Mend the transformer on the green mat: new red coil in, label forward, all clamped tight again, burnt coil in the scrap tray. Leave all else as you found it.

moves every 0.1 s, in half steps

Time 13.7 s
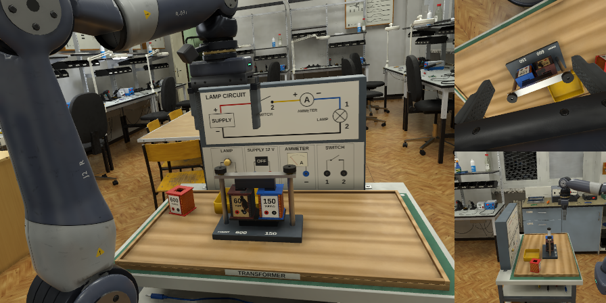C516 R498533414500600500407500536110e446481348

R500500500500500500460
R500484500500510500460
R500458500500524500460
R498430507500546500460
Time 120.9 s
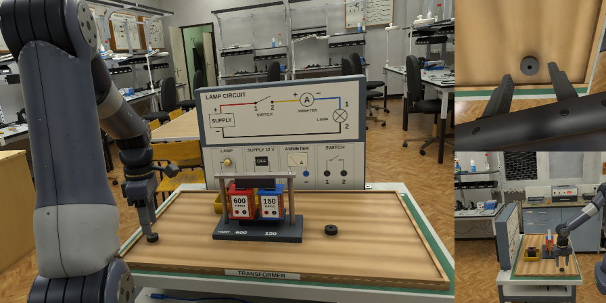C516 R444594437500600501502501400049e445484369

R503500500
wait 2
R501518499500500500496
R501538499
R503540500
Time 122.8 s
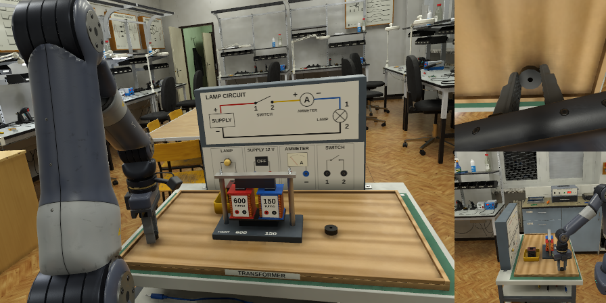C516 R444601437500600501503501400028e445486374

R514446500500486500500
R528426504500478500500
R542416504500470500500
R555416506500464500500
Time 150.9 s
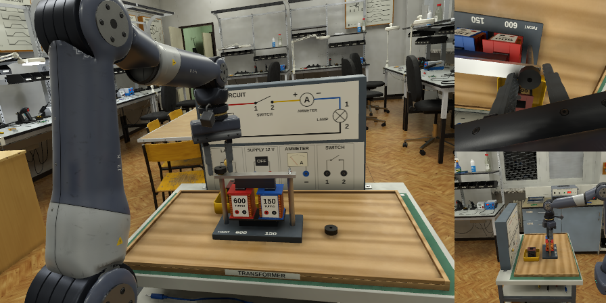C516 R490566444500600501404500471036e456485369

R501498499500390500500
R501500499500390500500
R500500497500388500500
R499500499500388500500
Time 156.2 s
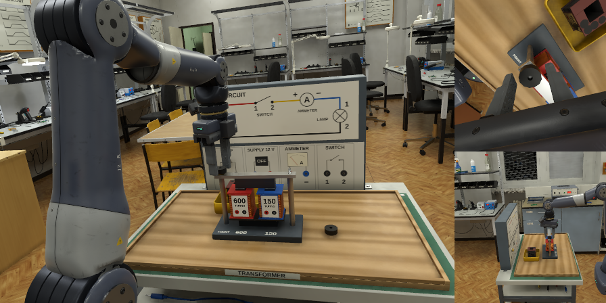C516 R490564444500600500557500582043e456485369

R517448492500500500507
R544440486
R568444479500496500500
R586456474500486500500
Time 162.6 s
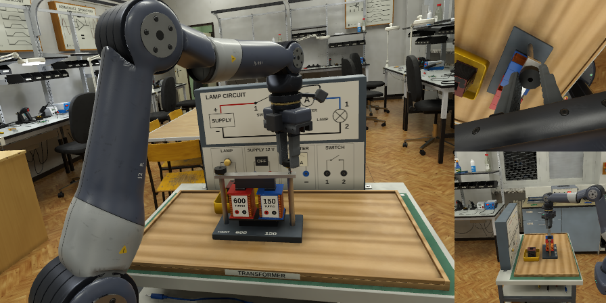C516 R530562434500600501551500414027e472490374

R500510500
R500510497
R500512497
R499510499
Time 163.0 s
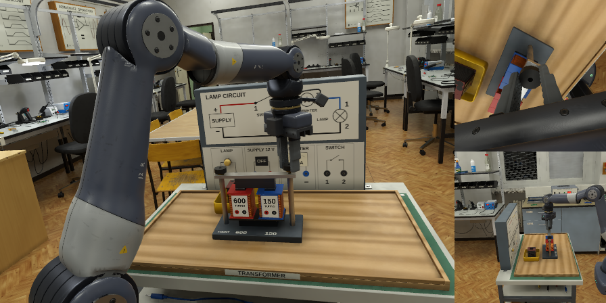C516 R530565434500600501551500414027e472490374

R499508499
hold
hold
R499504499500520500500
R499502499500558500500
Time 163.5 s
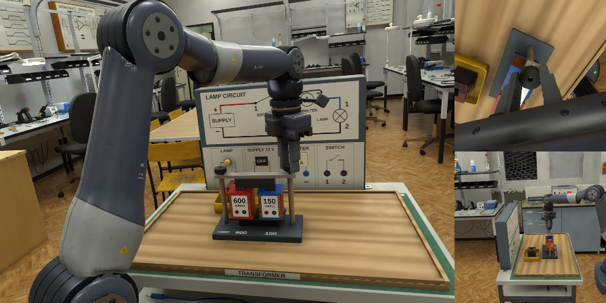C516 R530565434500600501541501409027e472490374

R499502499500584500500
R499500499500592500500
R499500499500594500500
R499500499500592500500
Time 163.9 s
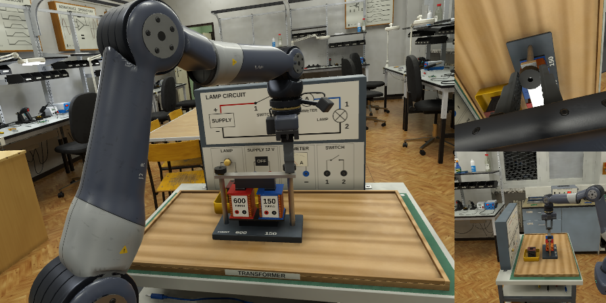C516 R530565434500600500474501403027e472490374

R499500499501592501500
R499502499500592500500
R499502499500592500500
R499500499501594501500
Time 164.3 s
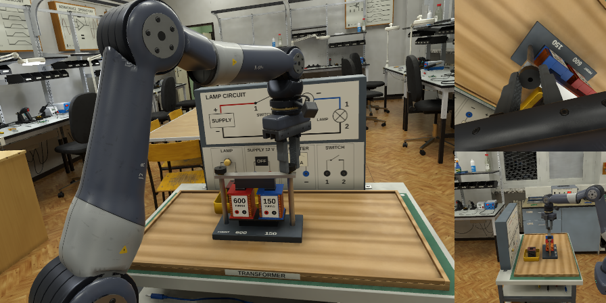C516 R530565434500600500419500441027e472490374

R499500499500592500500
R499500499500592500500
R499500499500592500500
R499502499500592500500
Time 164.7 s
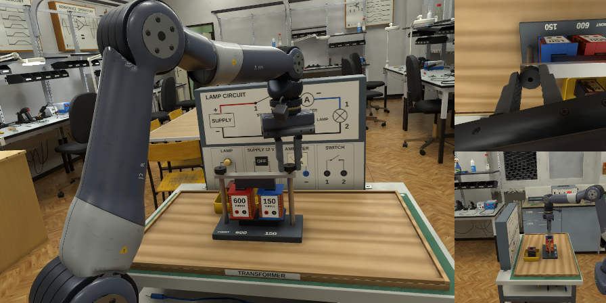C516 R530565434500600500400500506027e472490374

R499502499501592499500
R499500499501594499500
R499500499500592500500
R499500499500592500500
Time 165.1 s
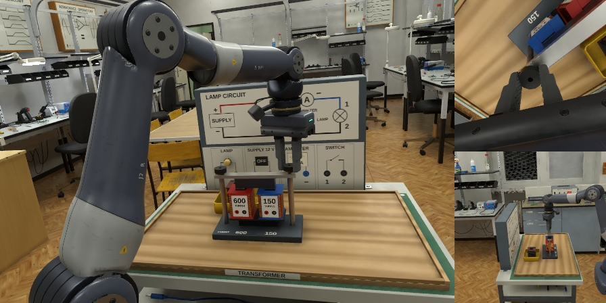C516 R530565434500600500428500569027e472490374

R499500499501592499500
R499502499500592500500
R499502499500592500500
R499500499500592500500
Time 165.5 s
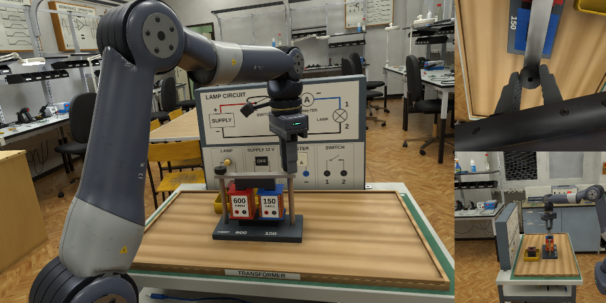C516 R530565434500600500488500599027e472490374

R499500499500592500500
R499502499500592500500
R499502499500592500500
R499500499500592500500
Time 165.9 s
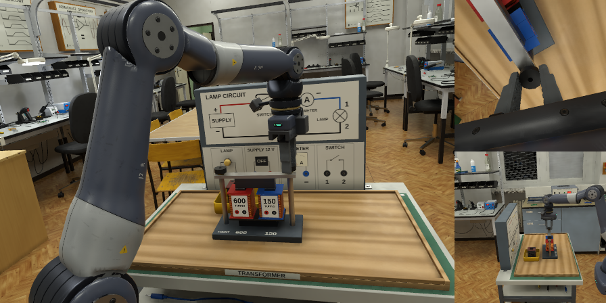C516 R530565434500600501553500585027e472490374

R499500499500592500500
R499500499500594500500
R499500499500594500500
R499502499500592500500
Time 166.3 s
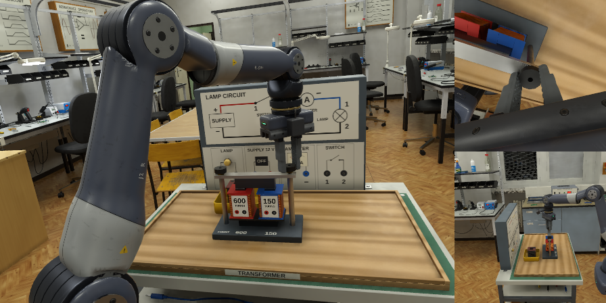C516 R530565434500600501595500530027e472490374

R499502499500592500500
R499500499500590500500
R499500499500590500500
R499502499500588500500
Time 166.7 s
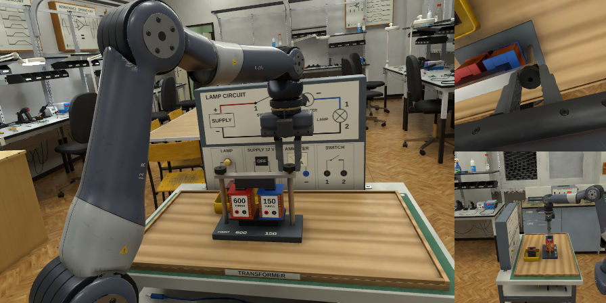C516 R530565434500600501593500464027e472490374

R499502499500558500500
R499502499500522500500
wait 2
R499498499500500500500
hold
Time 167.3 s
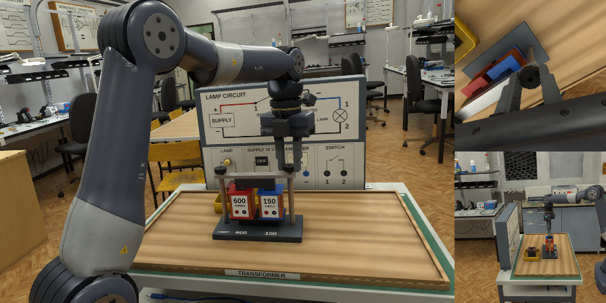C516 R530565434500600501585500447027e472490374

hold
hold
R499498499500500500500
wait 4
R499500499500494500510
R499502499500480500509
R499502499500444500500
R500500500500408500500
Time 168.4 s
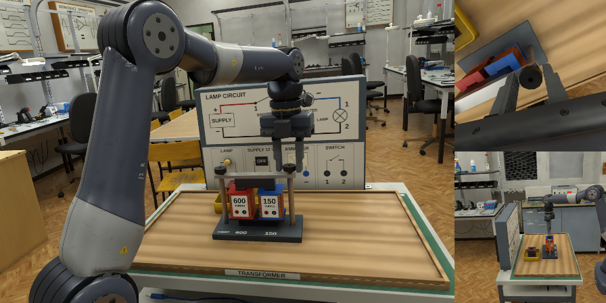C516 R530565434500600501594500465036e472490374

R501498499500392500500
R500498497500388500500
R500498497500388500500
R499500499500388500500
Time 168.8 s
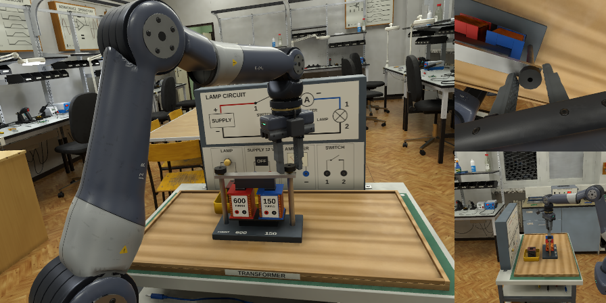C516 R530565434500600500589500545036e472490374

R499500499500388500500
R499500499500388500500
R500498500500388500500
R500498500500388500500
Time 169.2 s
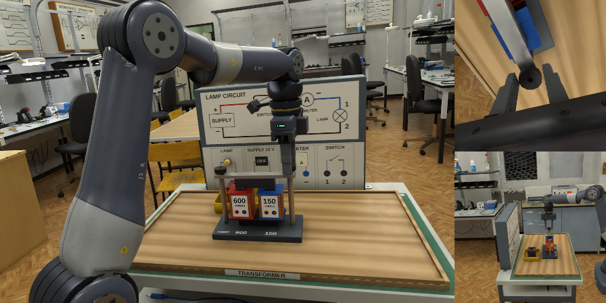C516 R530565434500600500526500597036e472490374

R499500499500388500500
R500500497500388500500
R501498499500390500500
R500498500500388500500
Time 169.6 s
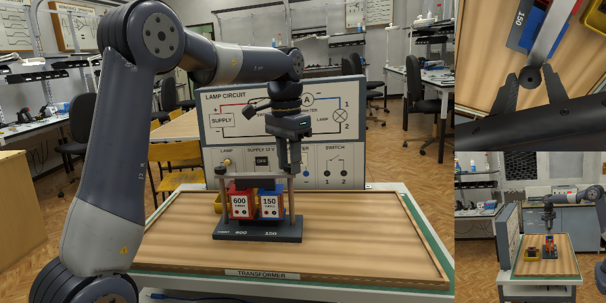C516 R530565434500600501446500584036e472490374

R499500499500388500500
R499500499500388500500
R500498497500388500500
R500498497500390500500
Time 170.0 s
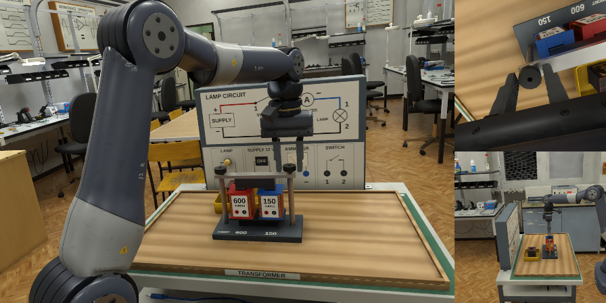C516 R530565434500600501401500516036e472490374

R499498499500390500500
R500500500500388500500
R500500500500388500500
R499500499500390500500
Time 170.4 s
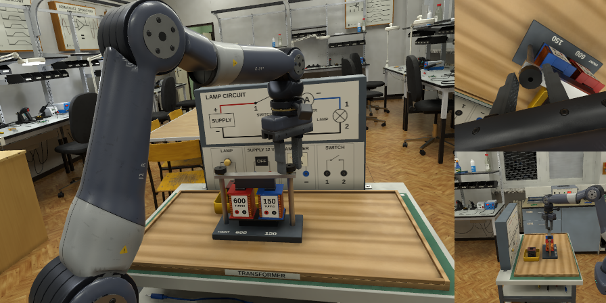C516 R530565434500600501422500437036e472490375

R499498499500388500500
R499498499501388499500
R501500499501388499500
R500500497500396500500
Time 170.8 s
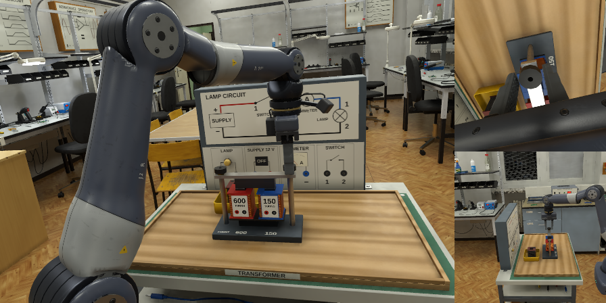C516 R530565434500600501495501400036e472490374

R499500499500436500500
R500498500500476500500
hold
hold
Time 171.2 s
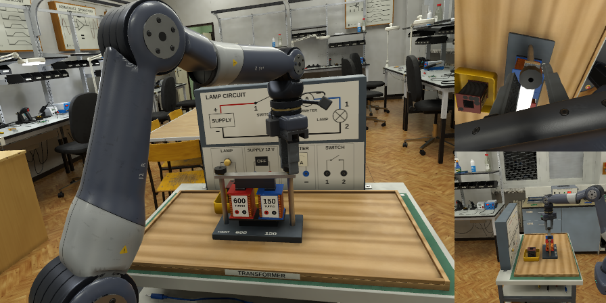C516 R530565435500600501524501403036e472490375

R499498499500506500489
R499498499500520500500
R499500499500556500500
R500500500501592499500
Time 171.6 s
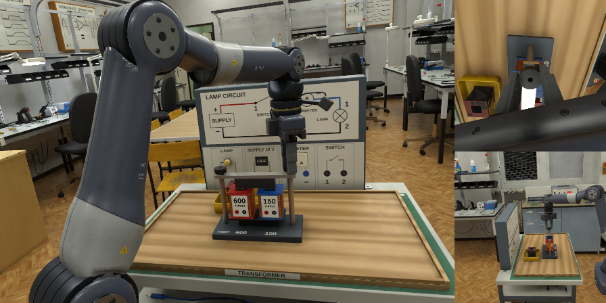C516 R530565434500600501504501400027e472490374

R500500500500606500500
R500500500500612500500
R500500500500612500500
R500500500500612500500
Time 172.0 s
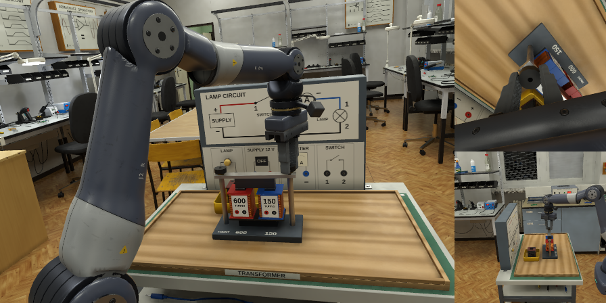C516 R530565434500600500430500429027e472490375

R500500500500612500500
R500500500501612499500
R500500500501614499500
R500500500500612500500
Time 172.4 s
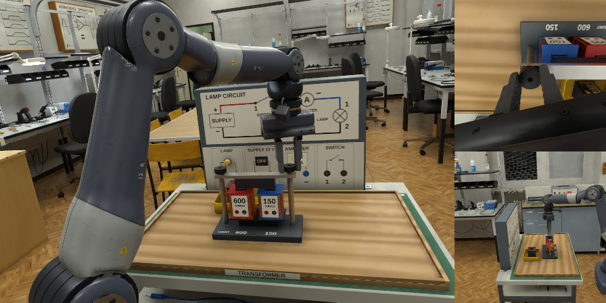C516 R530565434500600501400500505027e472490374

R500498500500612500500
R500498500500612500500
R500498500500612500500
R500498500501610499500
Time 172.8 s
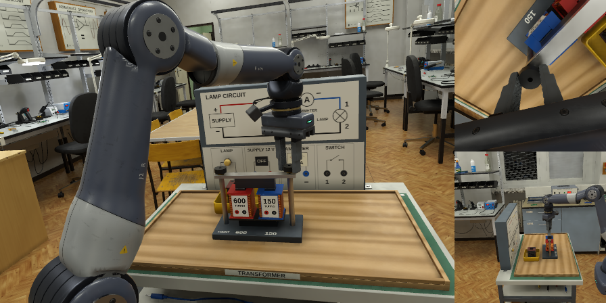C516 R530565434500600500437500577027e472490375

R500498500501612499500
R500498500500612500500
R500498500500612500500
R500498500501612499500
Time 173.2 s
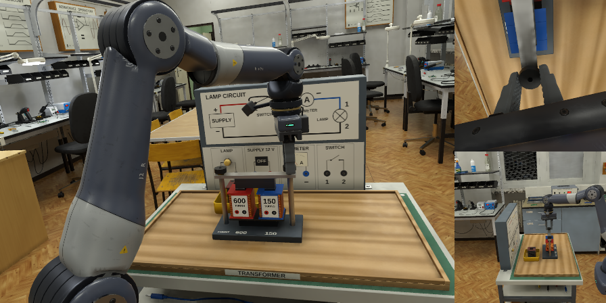C516 R530565434500600500515500599027e472490375

R500498500501612499500
R500498500501612499500
R500498500500612500500
R500498500500612500500
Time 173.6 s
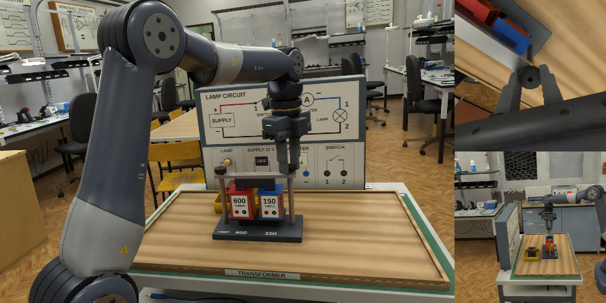C516 R530566434500600500584500555027e472490375

R500498500501610499500
R500498500501612499500
R500498500501612499500
R500498500501606499500
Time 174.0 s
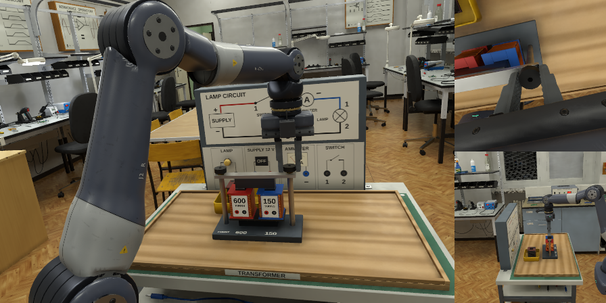C516 R530566434500600500597500475027e472490375

R500498500500566500500
R500498500500522500500
hold
hold
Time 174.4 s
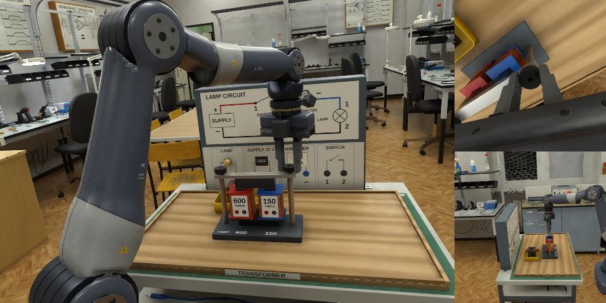C516 R530566434500600500585500448027e472490375

R500498500501494499509
R500498500501482499500
R499498499500444500500
R499500499500406500500
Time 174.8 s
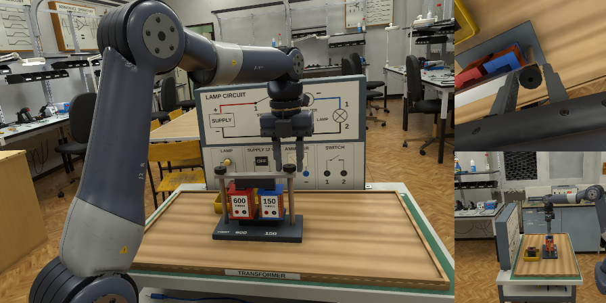C516 R530565434500600501597500474036e472490374

R499500499500390500500
R500498497500388500500
R500498497500388500500
R499500499500386500500
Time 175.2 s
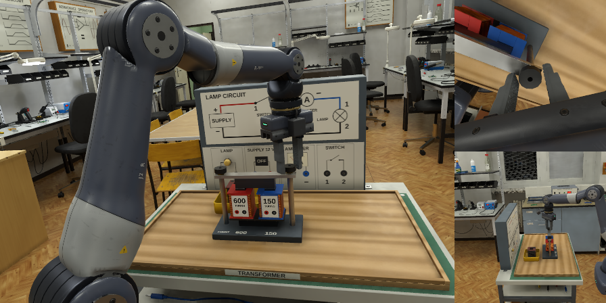C516 R530565434500600501584499555036e472490374

R499500499500386500500
R500500500500386500500
R501498499500388500500
R500498497500388500500
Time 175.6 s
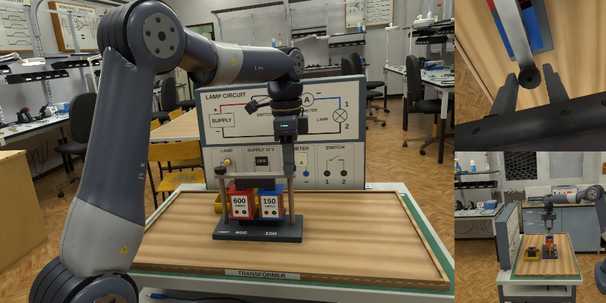C516 R530565434500600501514499599036e472490374

R499498499500386500500
R499500499500388500500
R500500500500386500500
R501500499500386500500
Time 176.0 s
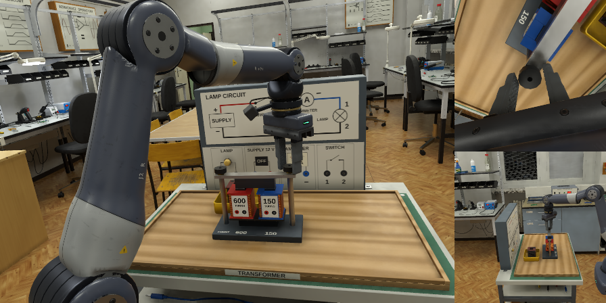C516 R530565434500600501434499575036e472490374

R499498499499388499500
R499498499499388499500
R499498499500386500500
R501500499500388500500
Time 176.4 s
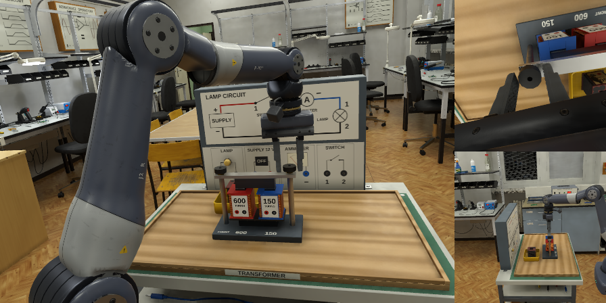C516 R530565434500600501400500502036e472490374

R500500497500386500500
R499500499500386500500
R499498499500386500500
R500498500500394500500
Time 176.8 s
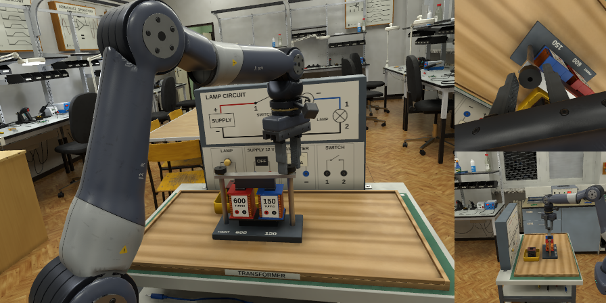C516 R530565434500600501433500426036e472490374

R500498500500434500500
hold
hold
hold
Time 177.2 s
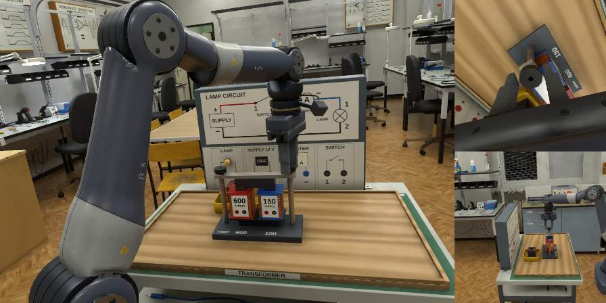C516 R530565435500600501448500415036e472490375

R500500497500506500489
R500500497500518500500
R499500499500556500500
R499498499500592500500
